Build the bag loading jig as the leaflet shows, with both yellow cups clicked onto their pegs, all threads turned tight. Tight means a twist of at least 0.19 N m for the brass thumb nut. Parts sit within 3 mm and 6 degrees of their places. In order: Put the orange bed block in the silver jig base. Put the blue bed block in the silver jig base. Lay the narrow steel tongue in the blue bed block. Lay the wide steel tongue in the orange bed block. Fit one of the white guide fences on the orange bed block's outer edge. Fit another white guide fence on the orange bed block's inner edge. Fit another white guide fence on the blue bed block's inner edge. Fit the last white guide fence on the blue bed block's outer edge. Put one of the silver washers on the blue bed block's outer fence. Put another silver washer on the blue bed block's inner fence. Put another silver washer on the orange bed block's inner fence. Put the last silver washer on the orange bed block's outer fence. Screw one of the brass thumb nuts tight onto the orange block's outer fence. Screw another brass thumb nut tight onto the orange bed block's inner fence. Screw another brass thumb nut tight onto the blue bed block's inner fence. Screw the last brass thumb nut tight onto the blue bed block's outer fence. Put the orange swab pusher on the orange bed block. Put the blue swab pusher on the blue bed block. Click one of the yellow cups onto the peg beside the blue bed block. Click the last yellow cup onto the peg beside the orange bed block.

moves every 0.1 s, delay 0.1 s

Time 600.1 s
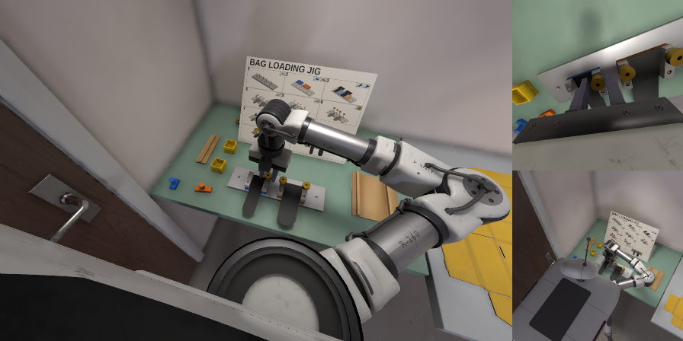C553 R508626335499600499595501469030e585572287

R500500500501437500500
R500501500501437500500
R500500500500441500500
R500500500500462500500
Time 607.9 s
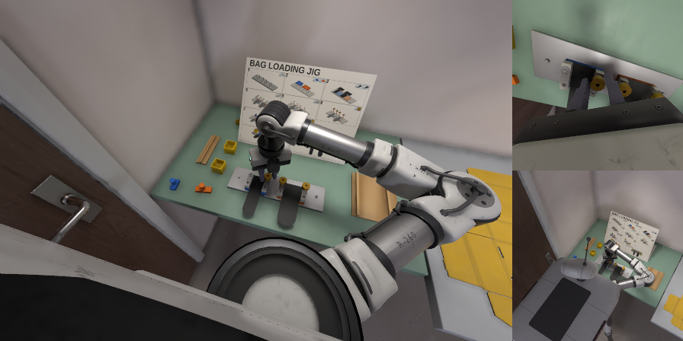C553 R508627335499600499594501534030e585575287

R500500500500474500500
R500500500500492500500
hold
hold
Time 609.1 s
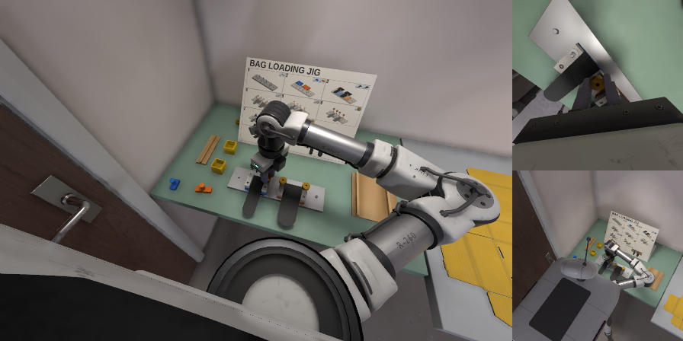C553 R508627335499600499570502571023e585575287

R500500500500555500500
R500500500499562500500
R500500500499563500500
R500500500499563500500e500496500
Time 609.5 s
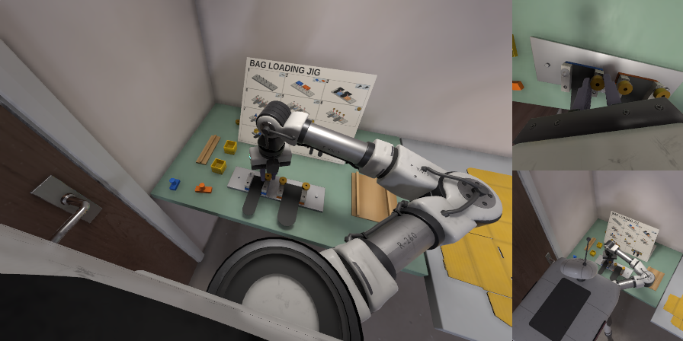C553 R508627335499600499600501504023e585575287

R500500500499563500500
R500500500499563500500
R500500500499563500500
R500501500499563499500e500497501
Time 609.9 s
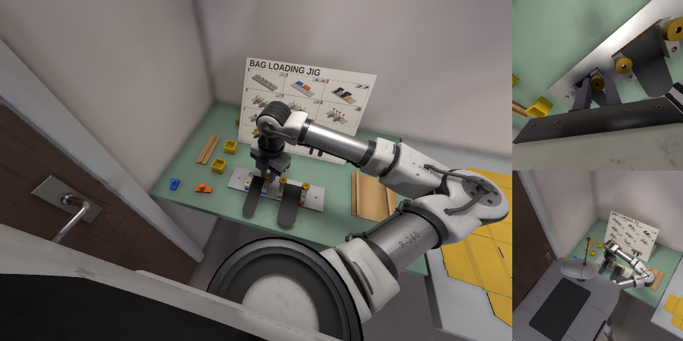C553 R508627335499600499566500425023e585573287

R500500500499563499500
R500500500499563499500
R500500500499563500500
R500500500499563500500
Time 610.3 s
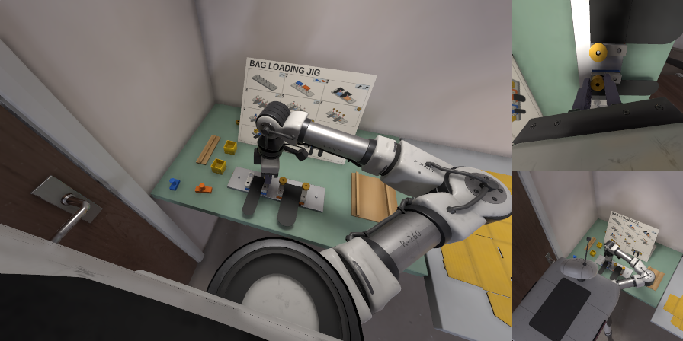C553 R508627335499600499484499401023e585571287

R500500500499563500500
R500500500499563500500e500496500
R500500500499563500500
R500500500499563500500
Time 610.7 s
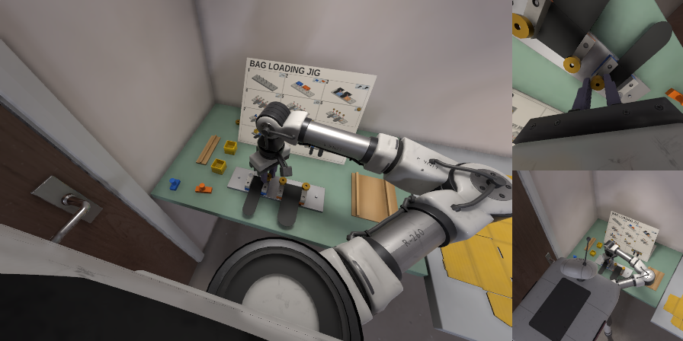C553 R508627335499600500420499440023e585568287

R500500500499563500500
R500500500499563500500
R500500500499563500500
R500500500499563500500e499494500
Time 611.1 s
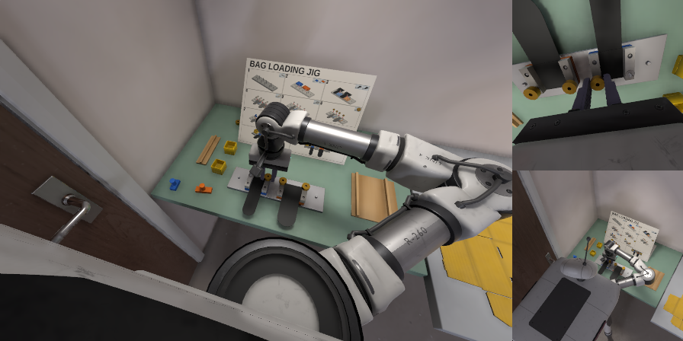C553 R508627335499600499406499535023e584565287

R500500500499563500500
R500500500499563500500
R500500500499563500500
R500500500499563500500e498491500
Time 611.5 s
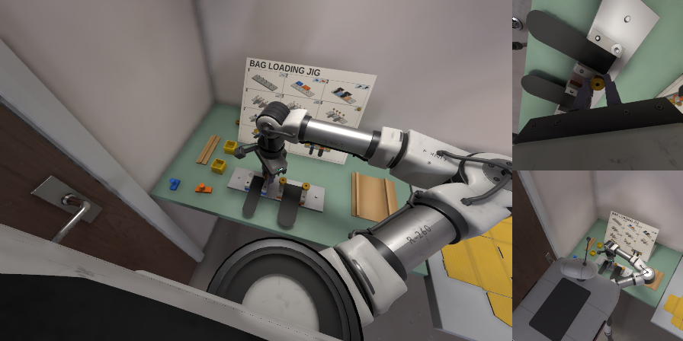C553 R508627335499600499468500595023e584561286

R500500500499550500500
R499500500499527500500
hold
hold
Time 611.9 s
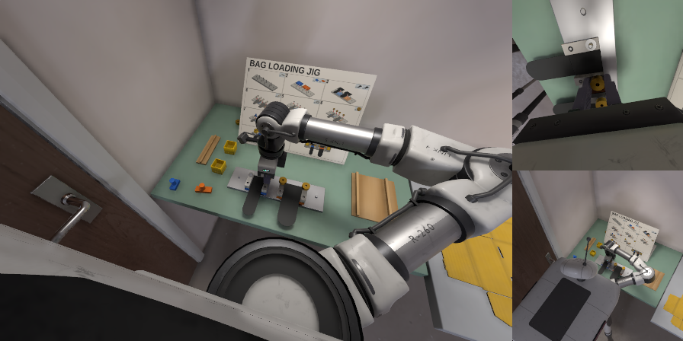C553 R508627335499600500523501597023e584558286

hold
R500500500499499500510
R500500500499499500507
hold
hold
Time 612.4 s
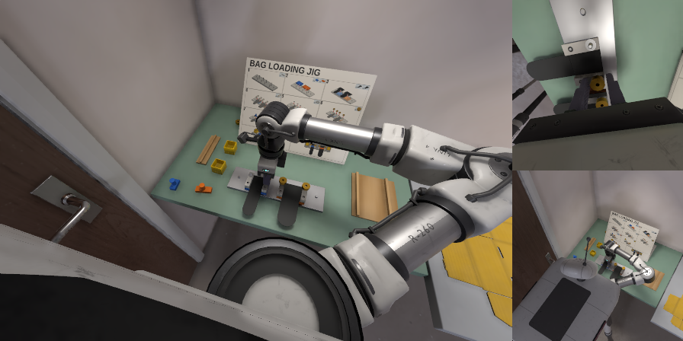C553 R508627335499600499524501597033e584558286

R500500500500487500500
R500500500500464500500
R500500500500445500500
R500500500500438501500e501512501
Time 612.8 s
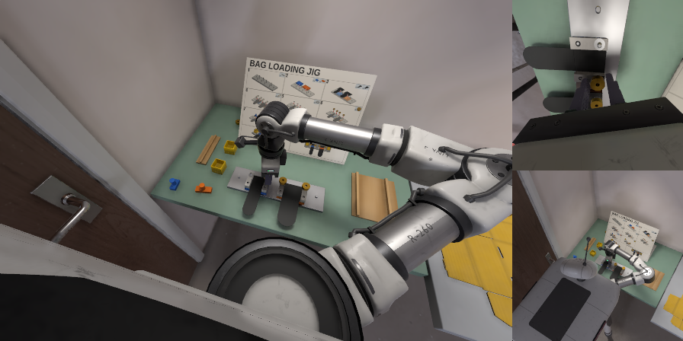C553 R508627335499600499492501600030e584559286

R500500500501437501500
R500500500501437501500
R500500500501437500500
R500501500500437500500e500509502
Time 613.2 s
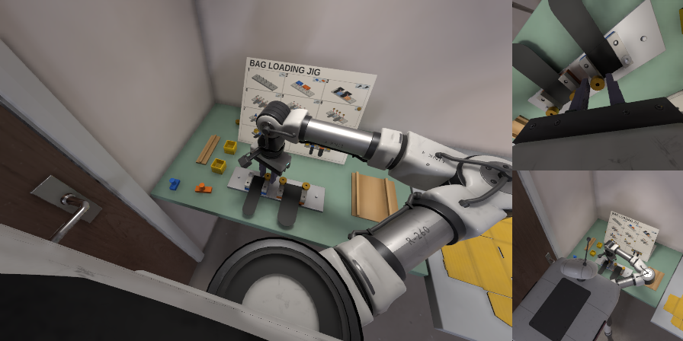C553 R508627335499600499418499557030e584563286

R500501500500437500500
R500500500501437500500
R500499500501437500500
R500500500500437500500e500510502
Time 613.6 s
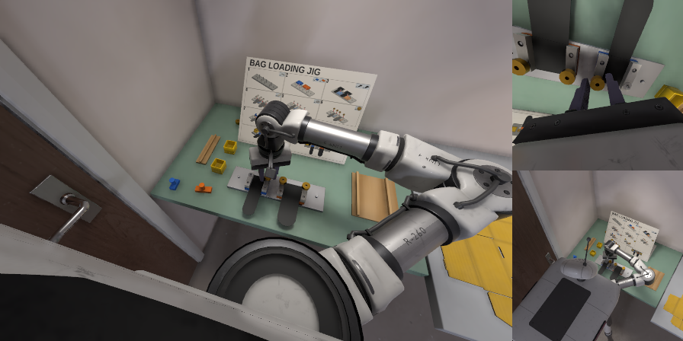C553 R508627335499600499404499472030e584566287

R500500500500437501500
R500500500500437501500
R500500500501437500500
R500500500501437500500
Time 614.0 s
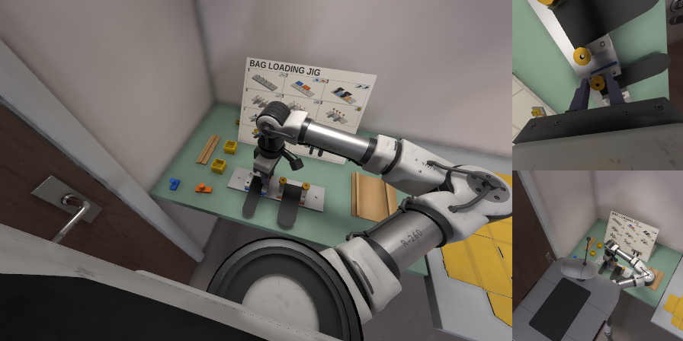C553 R508627335499600499461498408030e585570287

R500500500500437500500
R500500500500437500500e500508501
R500500500500437500500
R500500500500437501500
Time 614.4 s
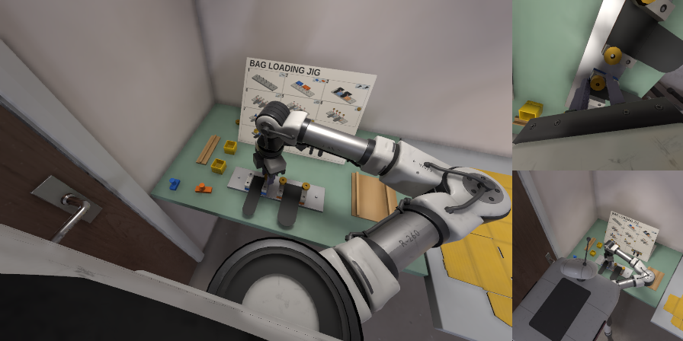C553 R508627335499600499547499411030e585571287

R500500500500437501500
R500500500500437500500
R500500500501437500500
R500500500501437500500e501507499
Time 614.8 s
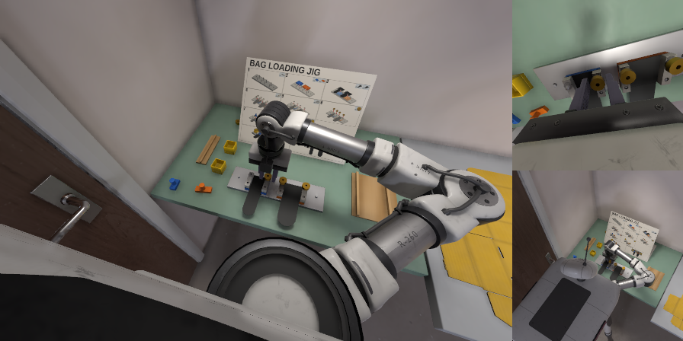C553 R508627335499600499595501469030e585573287

R501500500500437500500
R500500500500437500500
R500500500500450500500
R500500500500474500500
